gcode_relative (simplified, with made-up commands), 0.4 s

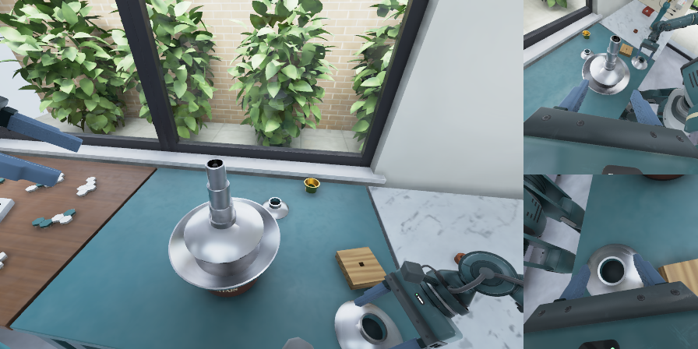R 309 -175 45, -18 64 -75, 96 28 1, 78. L 318 312 374, 36 -69 -63, -89 -46 0, 76. Base. Head 8 36. Camera 116 13 524, 80 12 -59, 14 -99 0

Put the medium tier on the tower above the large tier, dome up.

T1 G91 G1 X-0.1 Y0.1 Z0.0 A0.0 B0.0 C0.0 S39.5
